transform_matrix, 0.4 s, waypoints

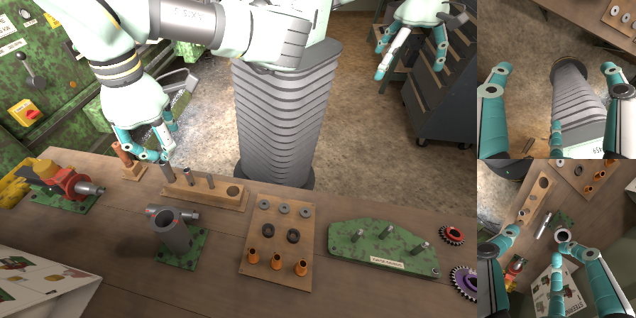R 318 -643 352, -1 0 -100, 70 -72 -1, 47, tips 0 -72 147, 10 6 147, -10 6 147. L 449 -60 358, 0 0 -100, 0 -100 0, 142, tips 0 82 147, 71 -41 147, -71 -41 147. Base. Camera 647 -687 641, -56 36 -75, 61 78 -8
right matrix: 0.718 0.696 -0.007 0.318 0.696 -0.718 0.004 -0.643 -0.003 -0.008 -1.000 0.352; gripper: 0.047; thumb: 0.000 -0.072 0.147; index: 0.010 0.006 0.147; middle: -0.010 0.006 0.147
left matrix: 1.000 0.000 -0.001 0.449 0.000 -1.000 0.002 -0.060 -0.001 -0.002 -1.000 0.358; gripper: 0.142; thumb: 0.000 0.082 0.147; index: 0.071 -0.041 0.147; middle: -0.071 -0.041 0.147
base: 0.000 0.000 0.000

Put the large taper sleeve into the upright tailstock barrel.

right matrix: 0.318 0.948 0.002 0.303 0.948 -0.318 0.002 -0.646 0.003 0.001 -1.000 0.336; middle: -0.010 0.006 0.146
left matrix: 1.000 0.000 -0.002 0.449 0.000 -1.000 0.001 -0.060 -0.002 -0.001 -1.000 0.359
